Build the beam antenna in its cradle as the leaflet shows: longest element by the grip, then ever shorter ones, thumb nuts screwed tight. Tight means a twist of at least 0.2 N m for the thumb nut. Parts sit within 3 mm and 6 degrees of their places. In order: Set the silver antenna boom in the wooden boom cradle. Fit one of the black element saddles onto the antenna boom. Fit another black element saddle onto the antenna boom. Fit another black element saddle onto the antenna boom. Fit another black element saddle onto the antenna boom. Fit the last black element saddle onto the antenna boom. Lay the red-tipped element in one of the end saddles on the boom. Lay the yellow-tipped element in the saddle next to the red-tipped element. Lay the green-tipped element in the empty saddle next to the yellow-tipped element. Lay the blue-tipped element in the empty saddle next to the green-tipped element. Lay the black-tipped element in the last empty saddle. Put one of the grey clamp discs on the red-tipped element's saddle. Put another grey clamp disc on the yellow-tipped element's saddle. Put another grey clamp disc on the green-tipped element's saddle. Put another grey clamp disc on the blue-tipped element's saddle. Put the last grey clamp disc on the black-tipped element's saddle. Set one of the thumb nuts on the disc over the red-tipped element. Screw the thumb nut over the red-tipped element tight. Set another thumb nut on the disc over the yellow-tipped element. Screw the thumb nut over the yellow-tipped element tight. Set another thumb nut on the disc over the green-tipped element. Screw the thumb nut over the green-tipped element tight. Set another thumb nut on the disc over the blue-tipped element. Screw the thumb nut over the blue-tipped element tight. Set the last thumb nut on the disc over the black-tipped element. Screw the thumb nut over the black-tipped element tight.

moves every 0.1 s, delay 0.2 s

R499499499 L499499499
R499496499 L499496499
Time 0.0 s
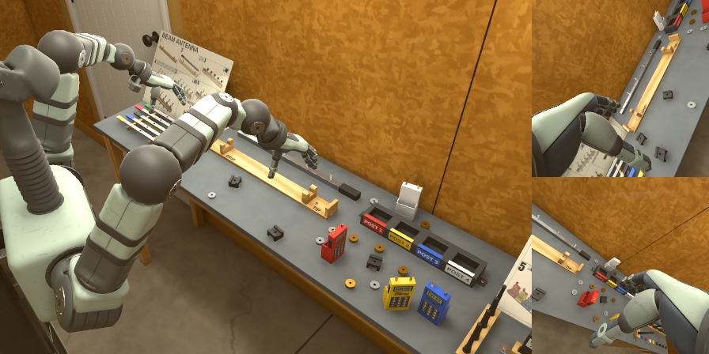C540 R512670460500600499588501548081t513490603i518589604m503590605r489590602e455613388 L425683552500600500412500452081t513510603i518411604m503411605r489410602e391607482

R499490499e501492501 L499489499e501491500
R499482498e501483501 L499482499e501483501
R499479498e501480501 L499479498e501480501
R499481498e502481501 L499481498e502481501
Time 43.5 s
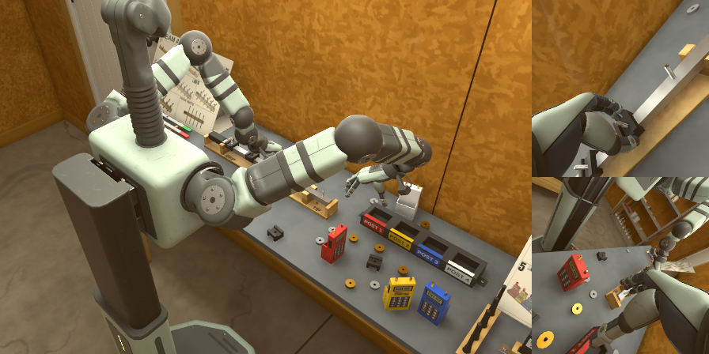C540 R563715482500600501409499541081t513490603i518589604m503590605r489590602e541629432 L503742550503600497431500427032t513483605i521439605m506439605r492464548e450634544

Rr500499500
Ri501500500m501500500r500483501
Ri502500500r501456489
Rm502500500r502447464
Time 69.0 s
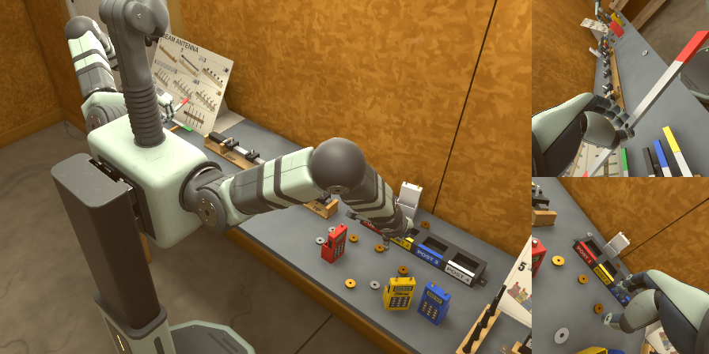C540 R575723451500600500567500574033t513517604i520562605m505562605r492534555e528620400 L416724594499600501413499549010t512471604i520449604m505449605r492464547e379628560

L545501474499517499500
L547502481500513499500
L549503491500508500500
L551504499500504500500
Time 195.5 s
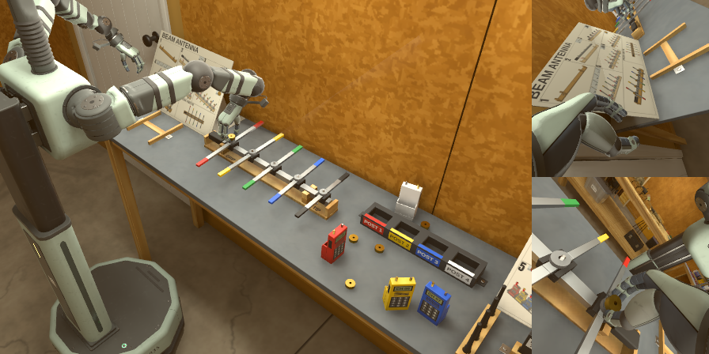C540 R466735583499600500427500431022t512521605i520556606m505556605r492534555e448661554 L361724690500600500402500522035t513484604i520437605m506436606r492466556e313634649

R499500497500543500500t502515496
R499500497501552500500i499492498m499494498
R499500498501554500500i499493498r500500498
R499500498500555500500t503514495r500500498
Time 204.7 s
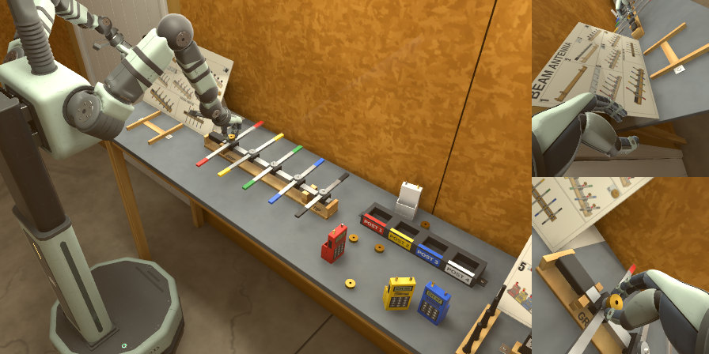C540 R466735583500600500571500570018t513524604i520555605m506555605r492536547e437621543 L361724691500600500402500522035t513484604i520437605m506436606r492466556e313634649

R499500498500545500500t503520493i498489496m499490496
R499500498500547500500
R499500497500552501500t502520493
R499500497500557501500i498488496m500489495
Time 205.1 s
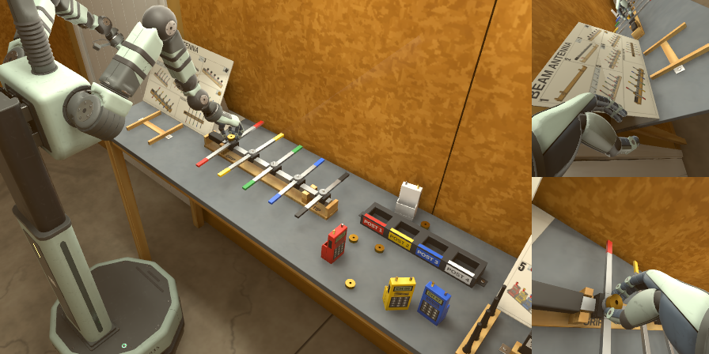C540 R466735583500600501600500509018t514524604i520555605m505555605r492536547e425623558 L361724691500600500402500522035t513484604i520437605m506436606r492466556e313634649

R499500497499558501500t502521492
R500500497499557501500
R500500498500557501500t501517494i499490497m500492497
R499500498500558501500i499491497
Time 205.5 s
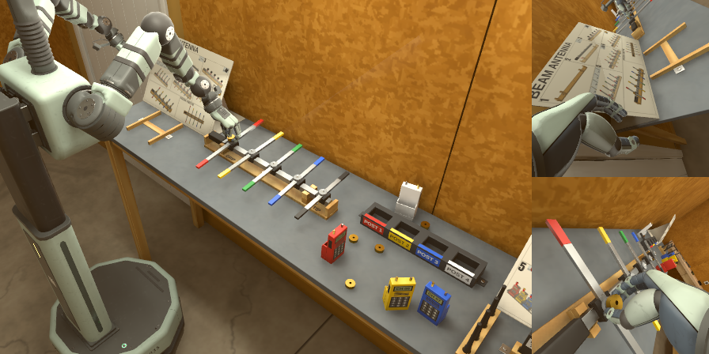C540 R466735583500600500571500430018t513524604i519555605m505555604r492536547e424633566 L361724691500600500402500522035t513484604i520437605m506436606r492466556e313634649

R499500497500557501500t503517495
R499500498500556501500
R499500499500556501500t506520494m499489496e509542505
R498499500501549501500t505512497i499495499m499493498
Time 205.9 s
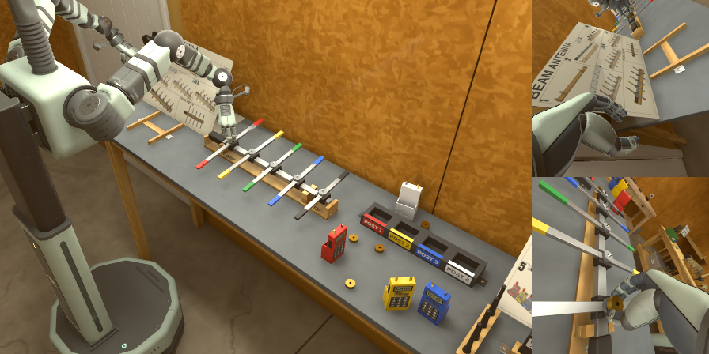C540 R467735583501600500480500402018t509524604i520553604m506556605r492536547e429650570 L361724690500600500402500522035t513484604i520437605m506436606r492466556e313634649

R498499499501530501500t502502500i499500500m500498500
R498499499500514501500t502499500i499501500m501500500
R498499499500505501500t502499500i499501500
Rt502500500i500501500m500501500
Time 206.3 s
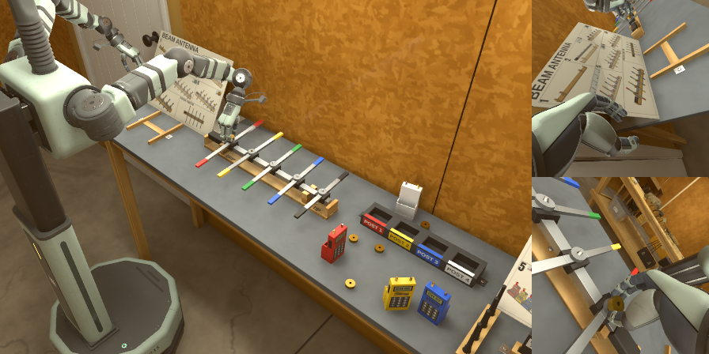C540 R466735583500600500443500418021t508522604i520555605m506556605r492536547e432658570 L361724690500600500402500522035t513484604i520437605m506436606r492466556e313634649

Rt502499500i500501500m500502500
Rt501496500i500504500m500505500
Rt503492500i500508500m500507500r500499503
R498500498500499500500t503494500m500505500r500498505
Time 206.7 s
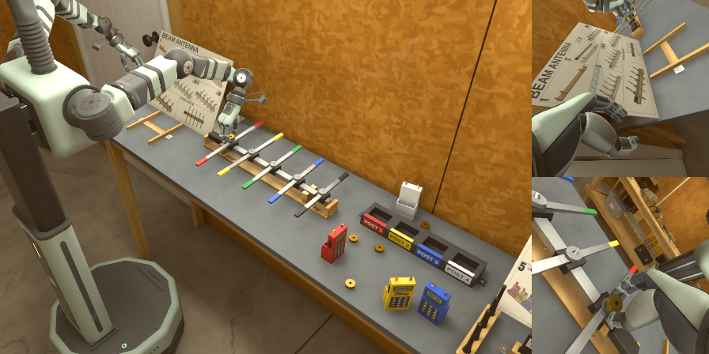C540 R466735583500600500443500418027t509519604i520558605m506560605r492536547e432658569 L361724690500600500402500522035t513484604i520437605m506436606r492466556e313634649

R497500498500497500500r500498506
R498499498500480499500t501500500r500499505
R498499497501459499500m499500500
R498499496500448499500r500500502
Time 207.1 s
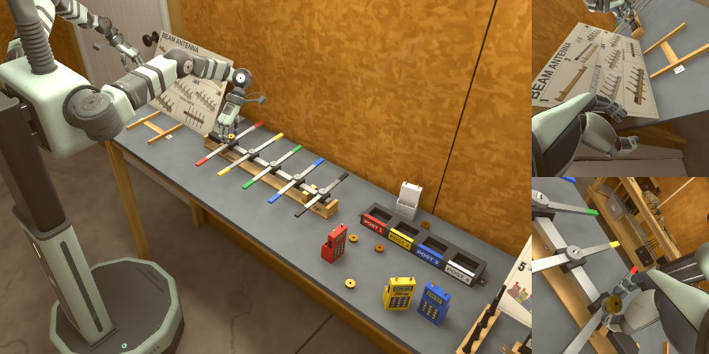C540 R466735583500600500454500411036t512515604i520564605m506564605r492534553e431656570 L361724690500600500402500522035t513484604i520437605m506436606r492466556e313634649

R499499496500446499500
R500500497500446499500
R500500497500447499500
R500499498500447499500
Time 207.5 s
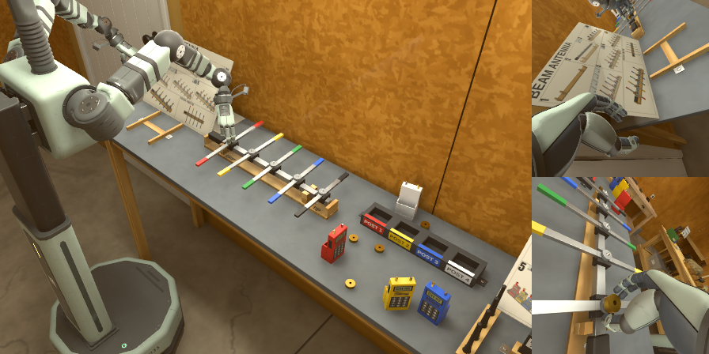C540 R466735583500600500534500406036t512515604i520564605m505564605r492534555e427641568 L361724691500600500402500522035t513484604i520437605m506436606r492466556e313634649

R500499499500446499500
R500499499501446499500
R501499498501447500500
R501499498500446500500
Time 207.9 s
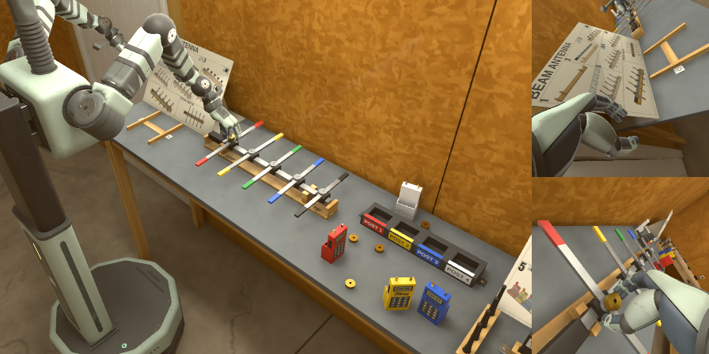C540 R466735583500600500596500471036t512515604i520564605m505564605r492534555e424628563 L361724691500600500402500522035t513484604i520437605m506436606r492466556e313634649

R502500499501447499500
R502499499501451499500e521490472
R502499499501456499500e522494471
R501499500501457499500
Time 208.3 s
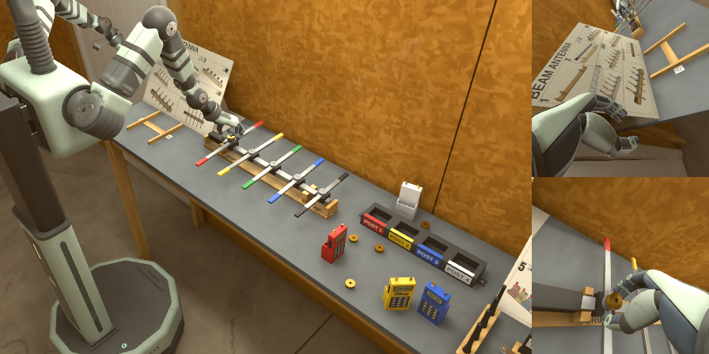C540 R466735582500600500592501538036t512515604i520564605m505564605r492534555e429622553 L361724690500600500402500522035t513484604i520437605m506436606r492466556e313634649

R501499499500457499500
R502499499500457499500m500499500
R502499499500454500500t501504500i500496500m500495500
R501500499500450500500t501507500i500493500m500492500
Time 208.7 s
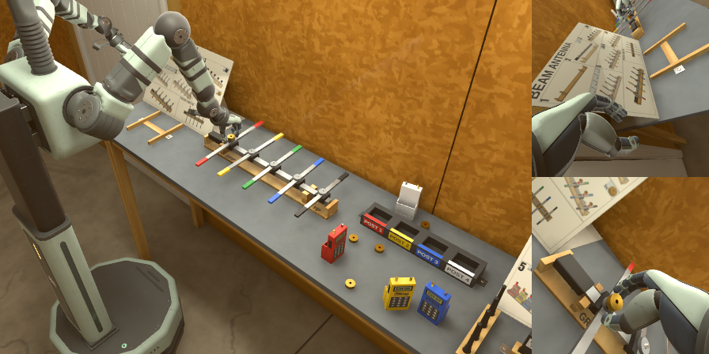C540 R465735583501600500550500587036t512515604i520564605m505564605r492534555e441622539 L361724690500600500402500522035t513484604i520437605m506436606r492466556e313634649

R501500499500462500500t500510500i500490500m500495500
R501500499500483500500t500504500i500495500m500495500
Rt500503500i500495500m500500499
Rt500507498i499496499m500495498
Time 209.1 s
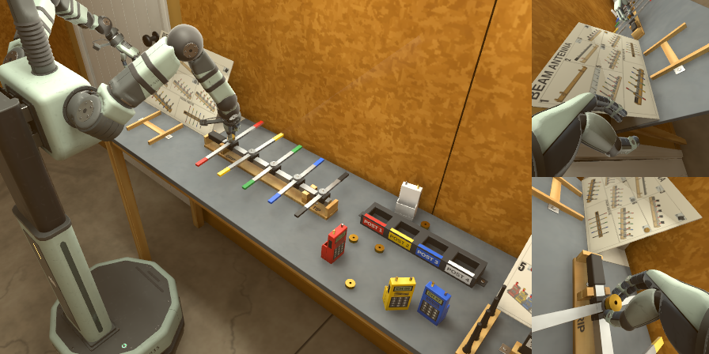C540 R466735583500600500500500600022t513522604i520557606m505557606r492534555e447627534 L361724690500600500402500522035t513484604i520437605m506436606r492466556e313634649

Rt502521493i498490497m500490496r500500498
Rt504531486i497484494m500484493
Rt503527489i498486495m500486495r500500497
R500500500t502520492i499489496m499489496
Rt502519493r500500498
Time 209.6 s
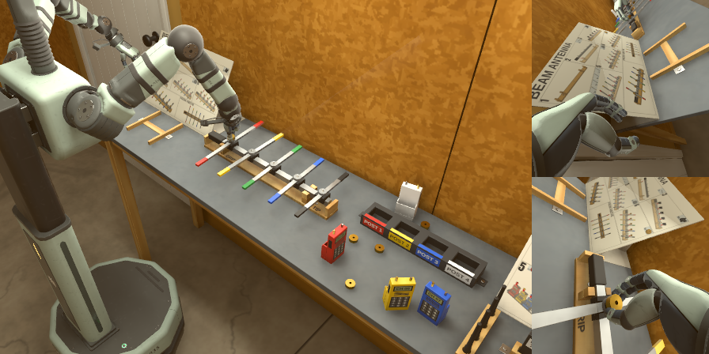C540 R466735583500600500500500600018t513524604i520554605m505555605r492534552e447627534 L361724690500600500402500522035t513484604i520437605m506436606r492466556e313634649

Rt502520493i498490497r500500498
Rt502518494i498492498m500491497r500500498
Rr500500498
R501500499500505500500t502521492i498490497m500490496r500500498
R501500500500521500500t502525490i498488496m500488495r500501498
R501500500500535501500t503527488i498486495m500486494
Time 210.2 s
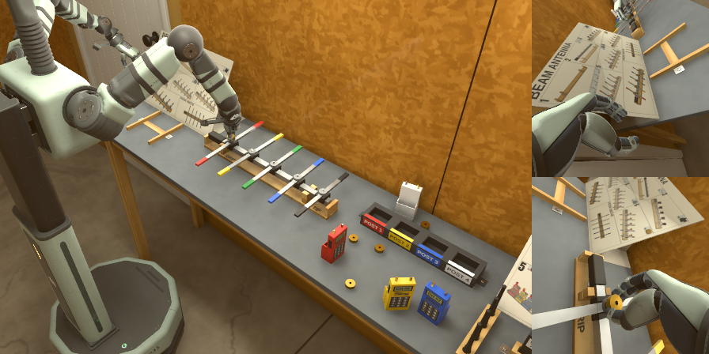C540 R466735583500600500503500600018t513524604i520555605m505556605r492534549e447627534 L361724690500600500402500522035t513484604i520437605m506436606r492466556e313634649

R501501499500540501500t505528488r500501499
R501500498500537500500t508527488m499484493r500501499
R501500498501521499500t511526489
Rt514526489r500501499
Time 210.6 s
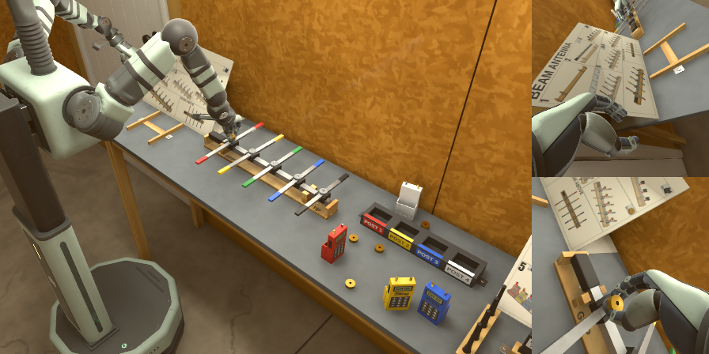C540 R466735584499600500549500587016t505526603i521553605m506557605r492535548e440622540 L360724690500600500402500522035t513484604i520437605m506436606r492466556e313634649

Rt516527489
hold
R501500498499503500500t517527488
R501500498499513501500
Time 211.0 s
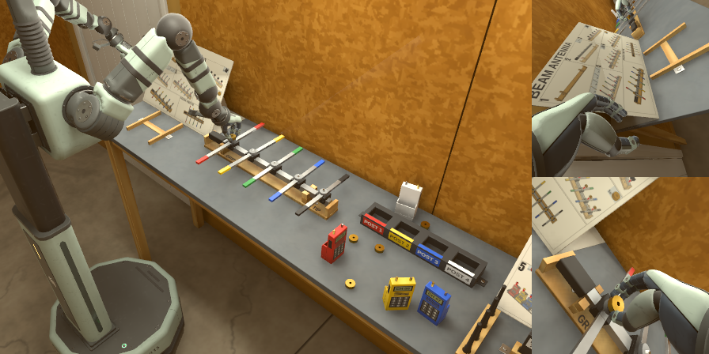C540 R466735584500600501558499581015t505526603i521552604m505556605r492536547e440622541 L361724690500600500402500522035t513484604i520437605m506436606r492466556e313634649

R501500498500522501500
R501500498500525500500
R501500498500523500500t516527487i496488495m500483492
R501500498501514500500
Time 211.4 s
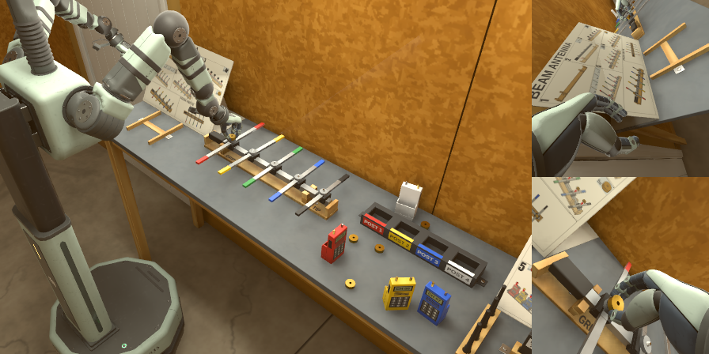C540 R466735584500600500575500566016t507526603i521552605m505557605r492536547e434621547 L361724691500600500402500522035t513484604i520437605m506436606r492466556e313634649

R501500497
Rt517528487
Ri497485495m498485494
R499500500500499500500t511522492i498489497m499489496
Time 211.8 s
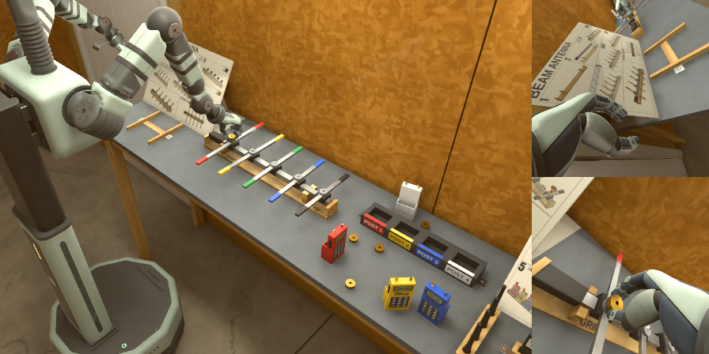C540 R466735583501600501585499553017t510525603i520554605m506555604r492536547e432621550 L361724690500600500402500522035t513484604i520437605m506436606r492466556e313634649

R499500500499490500500t503508498i499496499m500497499
R499500500500480500500t499500500i501500500m501501500
R500500499500481500500t499500500
R501500499500485500500t499500500i500501500m501502500
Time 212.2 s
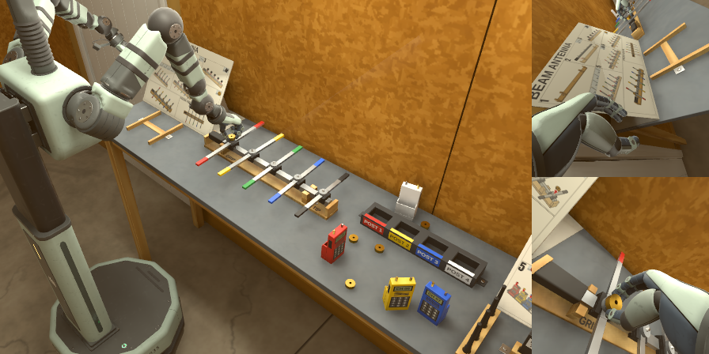C540 R466735583501600500578500563019t511523604i520555605m506554605r492536547e435621546 L361724691500600500402500522035t513484604i520437605m506436606r492466556e313634649

R500500499500487500500
R500499499500488500500t499498499i500503500m500504500
R500499499500492500500t500493499i500508499m500507500r500499502
Rt502492500i500507500m499507500r500498505
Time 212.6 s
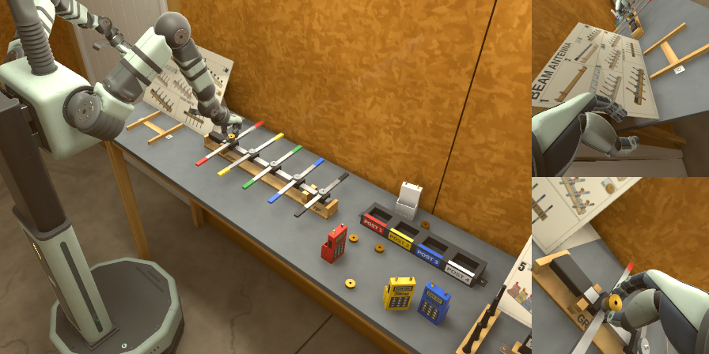C540 R466735584500600500559500581024t510521604i520557605m506557605r492536547e439622541 L361724690500600500402500522035t513484604i520437605m506436606r492466556e313634649

Rt502494500m499504500r500498505
Rt502498501i500501501r500499505
Rr500500504
Rt501501501
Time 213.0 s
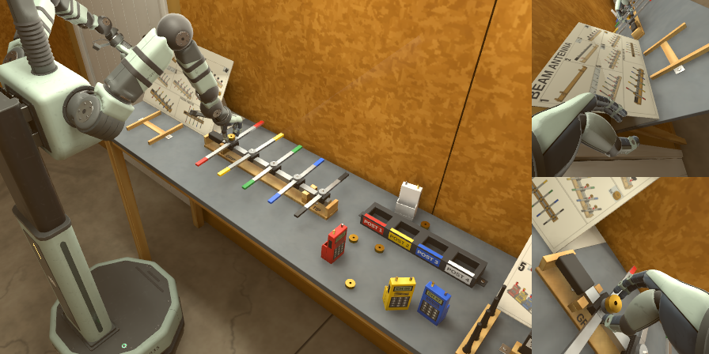C540 R466735584500600500557500582037t512514604i520564605m505563605r492534552e440622541 L361724690500600500402500522035t513484604i520437605m506436606r492466556e313634649

R500500498500489500500t501504500i500497499m500497500r500500502
R500500498500469501500t500508500i500493500m500494501
R500500498501465500500t500510500i500490500m500491501
R501500498501480500500t500502500i500499500m500499500
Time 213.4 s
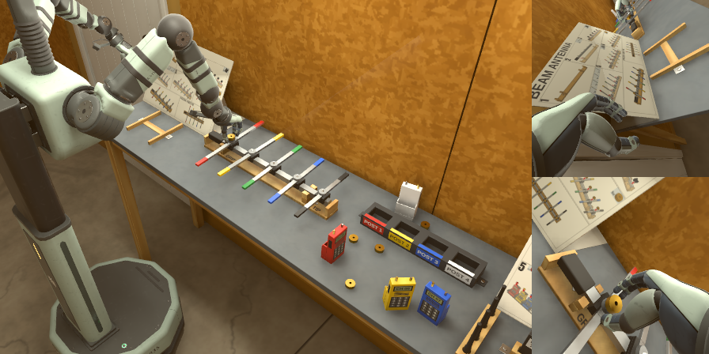C540 R466735584500600499538501592031t513517605i520561605m505561605r492534555e443624537 L361724691500600500402500522035t513484604i520437605m506436606r492466556e313634649

R500499499500494500500t501512497i499494498m500494498r500500499
Rt502523492i498489496m500490495r500500497
Rt503531487i498484495m499486494
Rt503523491i499488496m499491496
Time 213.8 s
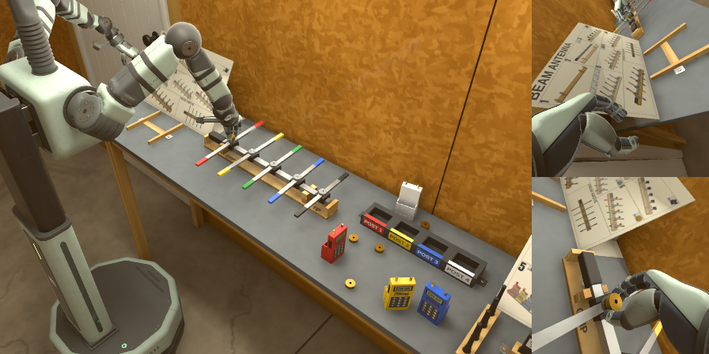C540 R466736583500600500521500598019t512524604i520556605m505555604r492534554e445625535 L361724690500600500402500522035t513484604i520437605m506436606r492466556e313634649

R499499500501502500500t505525490i499487496m499490496r500500498
R499498500501516500500t506527488i498485495m500488495r500500498
R498498501500532501500t506529487r500500498
R498498501500540501500m500487495r500500498
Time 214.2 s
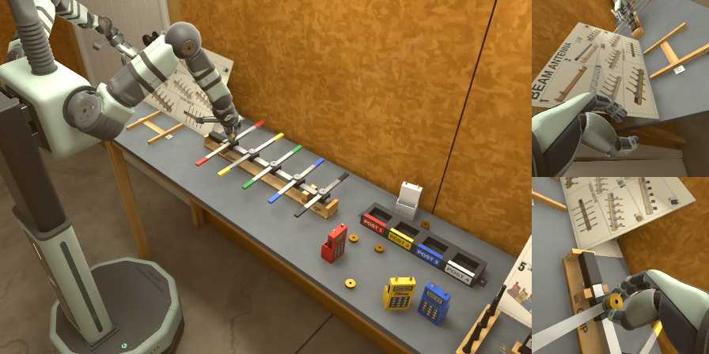C540 R466736583500600501525500597018t511525604i521555605m504554604r492534552e444624536 L361724690500600500402500522035t513484604i520437605m506436606r492466556e313634649

R498498501500540500500t510528488m500488495r500500498
R499498501500526499500
R500498500500510499500t516528488m500486494r500501498
hold
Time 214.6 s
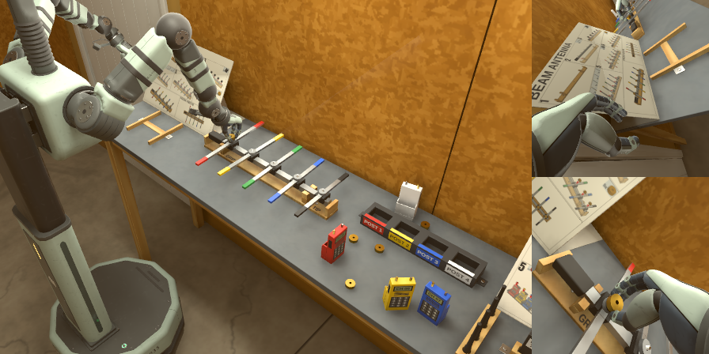C540 R466735584500600500573500568016t505526603i521553604m505556605r492534549e436621546 L361724691500600500402500522035t513484604i520437605m506436606r492466556e313634649

R501499498501501500500
Rt515529487m500485493r500501499
hold
R501499499500502500500t516529487i496487495
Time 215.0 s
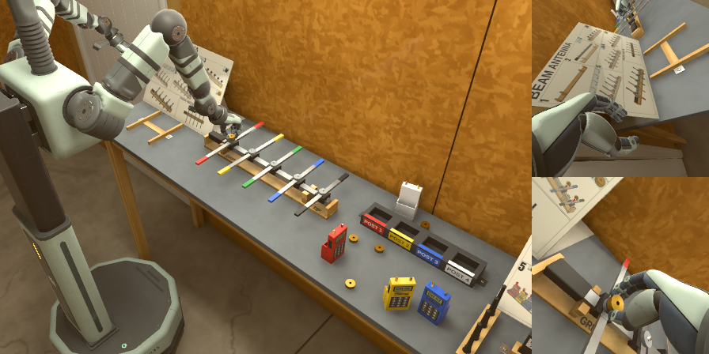C540 R466735584500600501574500567016t506526603i521553604m505556605r492535548e435621546 L361724690500600500402500522035t513484604i520437605m506436606r492466556e313634649

R501499499500510500500
R500499499500520500500
R498499500500525501500
R498499500500525501500
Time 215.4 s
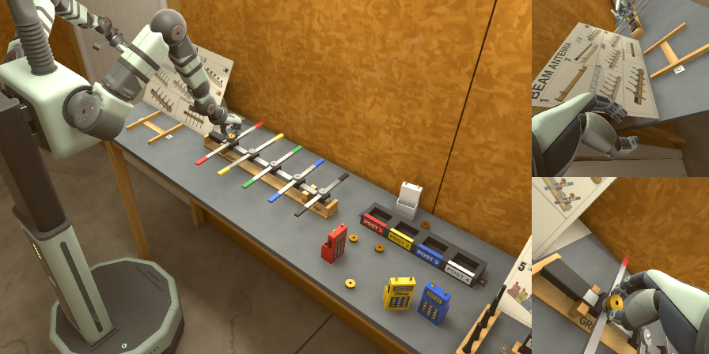C540 R466735583500600500581500559016t509525604i520554605m506554604r492536547e432621550 L361724690500600500402500522035t513484604i520437605m506436606r492466556e313634649

R498499500500517500500t516530485r499501500
hold
hold
R498499500501490500500t514525490i498488496m498489495
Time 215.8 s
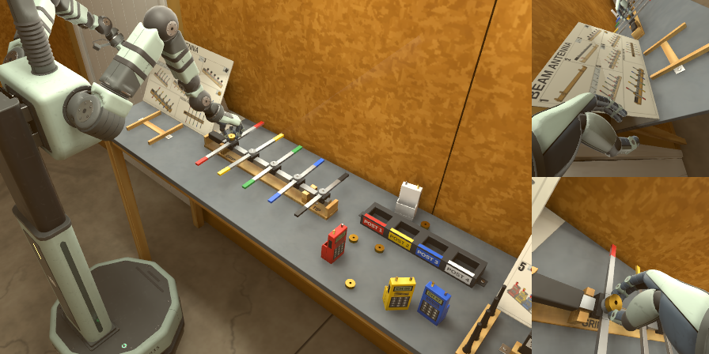C540 R467735583500600500594500535016t506526603i520554605m507554604r491536547e428622555 L361724691500600500402500522035t513484604i520437605m506436606r492466556e313634649

R498499500500480500500t507509498i499495499m499496499
R499499500500480500500t500499500i499500500m501500500
R499499500500484500500i500501500m501501500
R498499500500487500500t499500500
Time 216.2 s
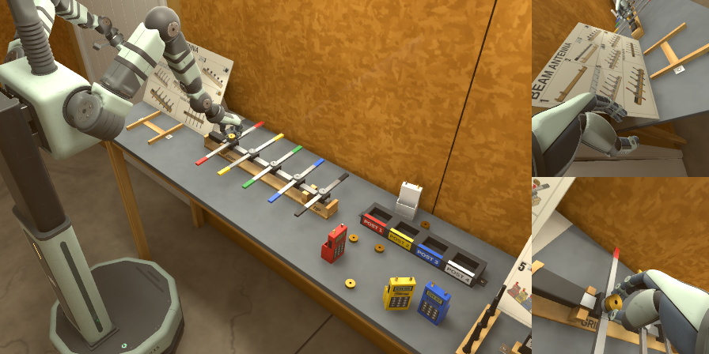C540 R466735583500600500586500552017t507525604i520555605m506554604r491536547e432621550 L361724690500600500402500522035t513484604i520437605m506436606r492466556e313634649

R499499499500488500500i500501500m500501500
R500499499501493500500t500499500i500502500m500503500
R500500499501498500500t502494500i500506500m500507500r501499502
Rt505491500i500508500m499509500r501499504
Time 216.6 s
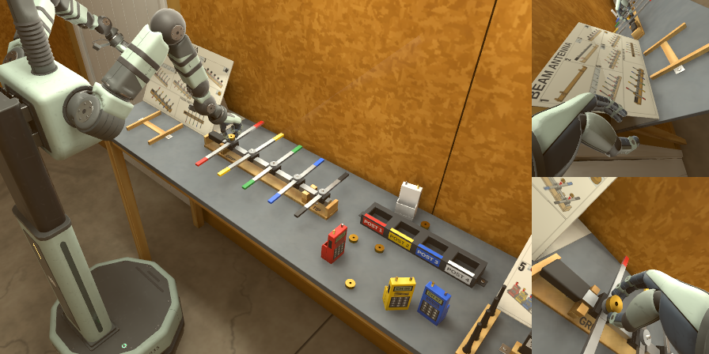C540 R466735584500600501574500567022t506522604i520556605m507557605r491536547e435621545 L361724690500600500402500522035t513484604i520437605m506436606r492466556e313634649

Rt506493500i500505500m499505500r500499504
Rt504497500r500499505
Rr500499504
Rr500499504
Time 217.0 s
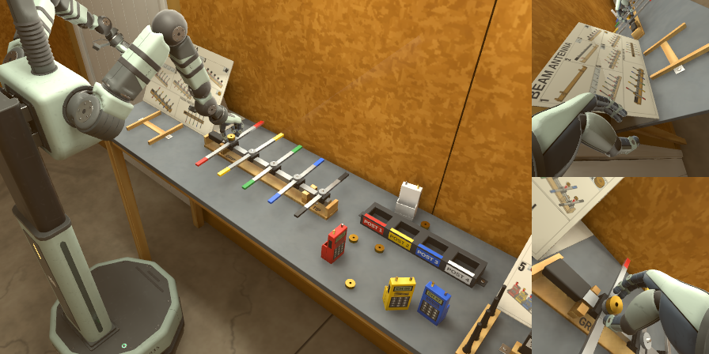C540 R466735584500600501574499568037t511514604i520563605m506564605r491535552e436621545 L361724691500600500402500522035t513484604i520437605m506436606r492466556e313634649

R500499498t501501500i500501500
hold
hold
hold
R500497498
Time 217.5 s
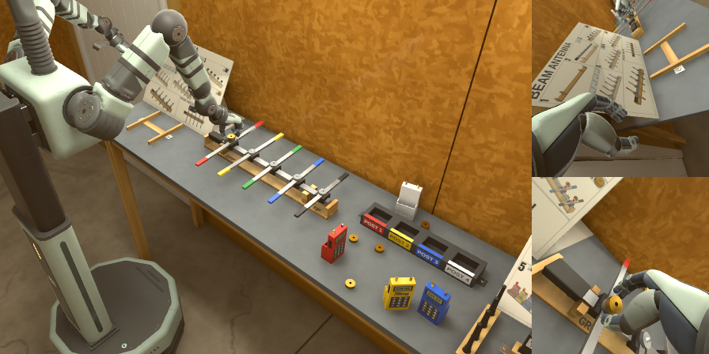C540 R466735584500600501574500568036t512515604i520564605m506564605r491534555e436621545 L361724690500600500402500522035t513484604i520437605m506436606r492466556e313634649

R501487498500499500500
R504477496500497500500
R512468490500492500500
R520463484500487500500
R526460481500483500500
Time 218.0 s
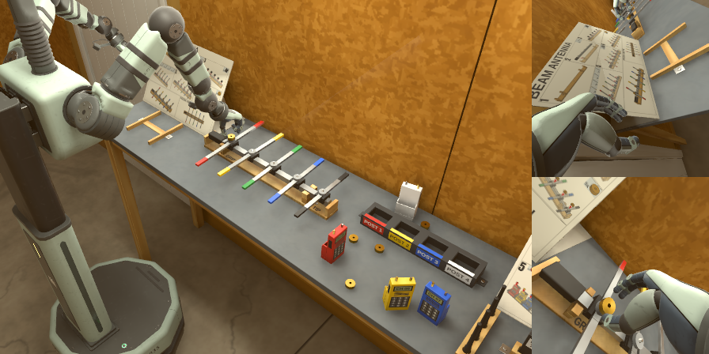C540 R469726582500600500569500572036t512515604i520564605m506564605r491534555e434615538 L361724691500600500402500522035t513484604i520437605m506436606r492466556e313634649

R529459480499482500500i500499500
R529459480499482500500t500503500i499498500m500499500
R528458480500481500500t500501500i500499500
R527458480500481500500t500503500i500499500
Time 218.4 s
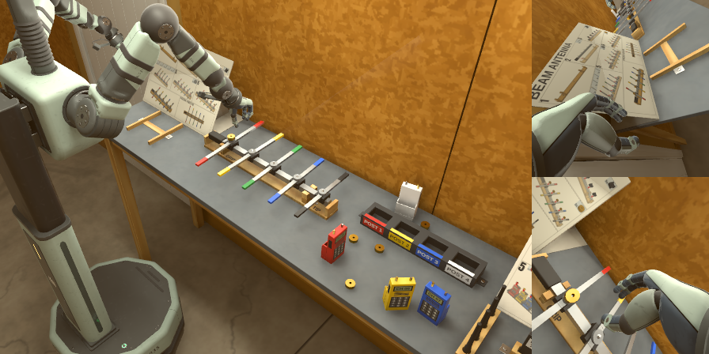C540 R479711575500600500551500586036t512515604i520563605m506564605r491534555e434609520 L361724690500600500402500522035t513484604i520437605m506436606r492466556e313634649

R528458480500482500500t500499500i500501500
R528458480500482500500
R526461481499482500500
R521468484499486500500
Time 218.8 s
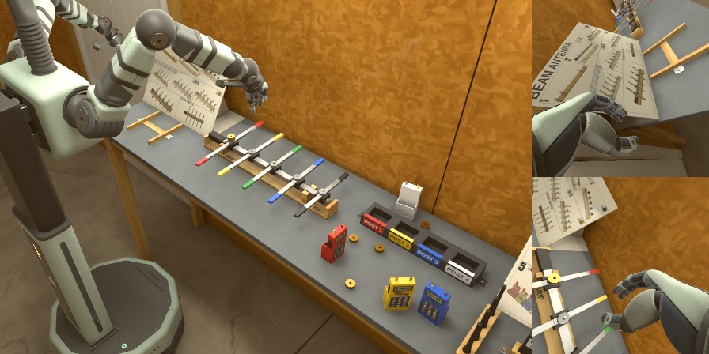C540 R492692567500600500525500597034t512517604i520563605m506563605r491534555e436610509 L361724690500600500402500522035t513484604i520437605m506436606r492466556e313634649

R514477488500490500500
R506488494500495500500
R501496498
hold
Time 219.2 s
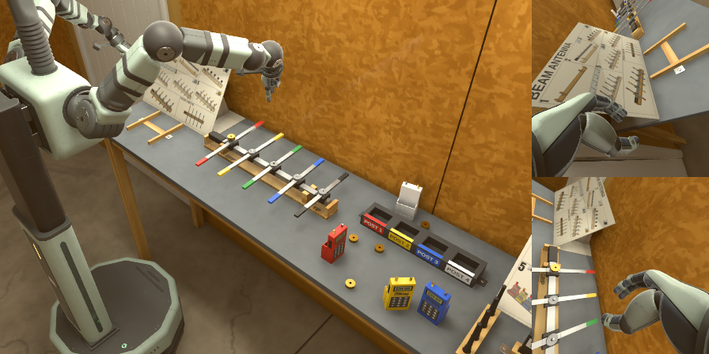C540 R500680561500600500505500600035t512515604i520563605m506563605r491534555e440613505 L361724690500600500402500522035t513484604i520437605m506436606r492466556e313634649

hold
hold
hold
R498499499
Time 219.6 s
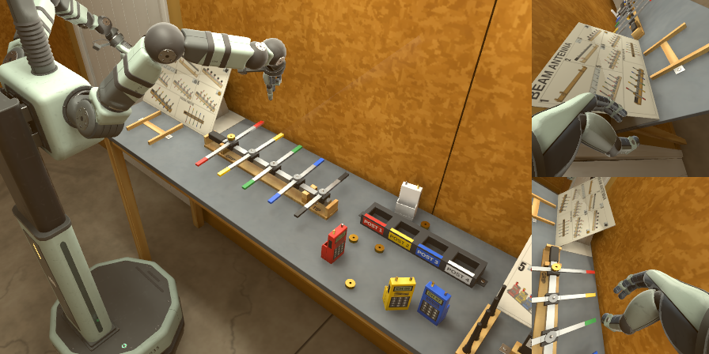C540 R501679561500600500505500600035t512515604i520563605m506563605r491534555e440613505 L361724690500600500402500522035t513484604i520437605m506436606r492466556e313634649

hold
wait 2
B500499500
B500495500
B500489500
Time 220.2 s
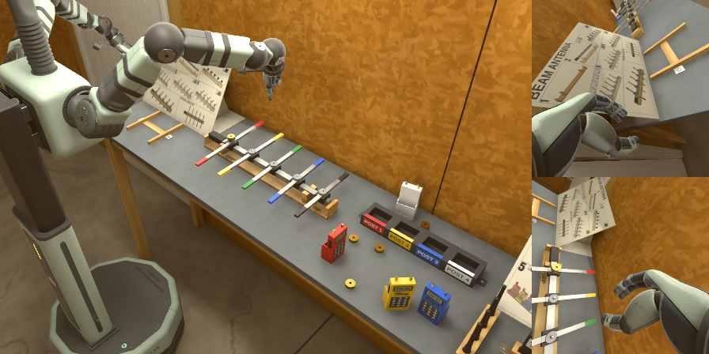C540 R500679561500600500505500600035t512515604i520563605m506563605r491534555e440613505 L361724690500600500402500522035t513484604i520437605m506436606r492466556e313634649

B500483500
B500478500
B500472500
B500467500
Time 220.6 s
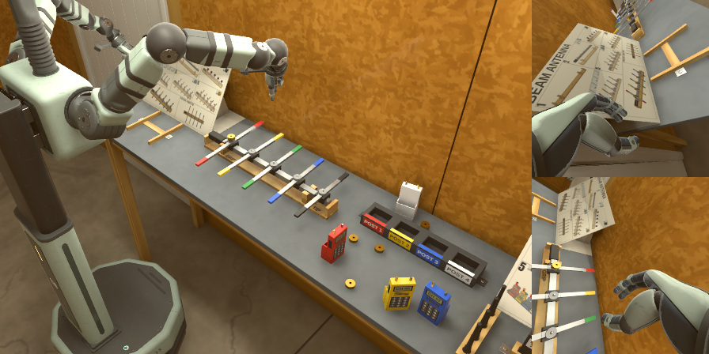C540 R504679558500600499505501600035t512515604i520563605m506563605r491534555e445613500 L365724687500600500402500522035t513484604i520437605m506436606r492466556e318634644

B500463500
B500459500
B500453500
B500450500
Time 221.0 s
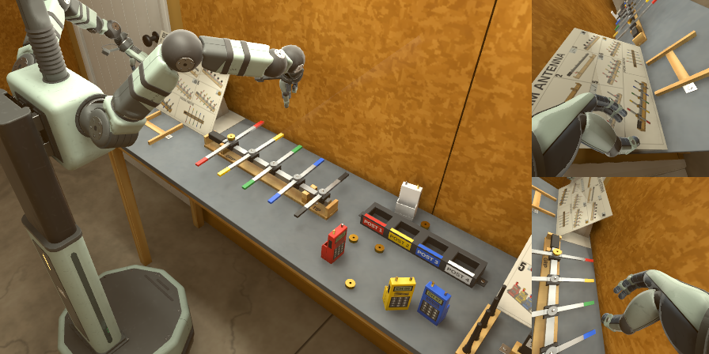C540 R515679547500600500505500600035t512515604i520563605m506563605r491534555e457613489 L376724676500600500402500522035t513484604i520437605m506436606r492466556e330634633

B500446499
B500443499
B500440500
B500438500
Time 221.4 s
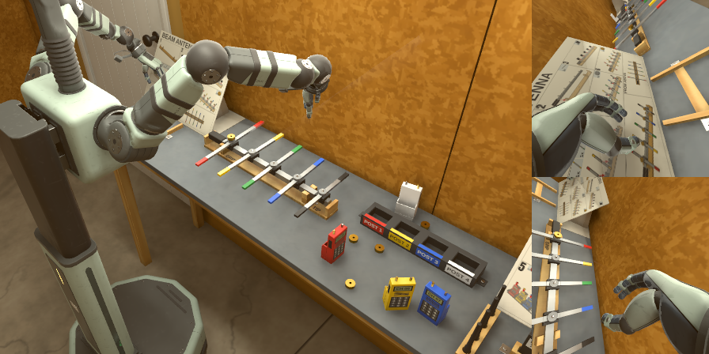C540 R535679529500600500505500600035t512515604i520563605m506563605r491534555e475613473 L395724658500600500402500522035t513484604i520437605m506436606r492466556e348634617

B500436500
B501434500
B501432500
B500432500
